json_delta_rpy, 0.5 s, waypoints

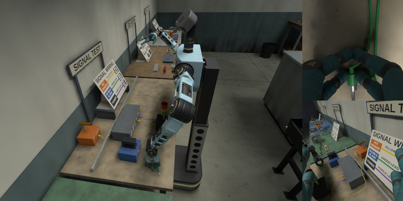R 398 -366 543, 37 91 -16, 89 -40 -21, 112, tips 19 -66 131, 19 66 131, -19 66 131, -19 -66 131. L 217 480 18, 3 -13 -99, -98 -18 0, 0, tips 19 5 130, 19 -6 130, -19 -13 131, -19 11 131. Base. Camera 99 1082 973, 15 -79 -59, -98 -17 -3

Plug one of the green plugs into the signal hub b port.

{"right": {"position": {"x": -0.3, "y": 0.2, "z": 0.1}, "rotation": {"roll": 0.0, "pitch": -0.1, "yaw": 0.0}}, "left": {"position": {"x": -0.9, "y": -0.6, "z": -1.2}, "rotation": {"roll": -0.2, "pitch": 0.2, "yaw": 0.1}, "thumb": {"thumb_x": 0.0, "thumb_y": -11.7, "thumb_z": -6.1}, "index": {"index_x": 0.0, "index_y": 18.6, "index_z": -11.1}, "middle": {"middle_x": 0.0, "middle_y": 22.3, "middle_z": -10.9}, "ring": {"ring_x": 0.0, "ring_y": -20.3, "ring_z": -10.8}}, "base": {"forward": 0.1, "left": 0.0, "turn_left": 0.0}}
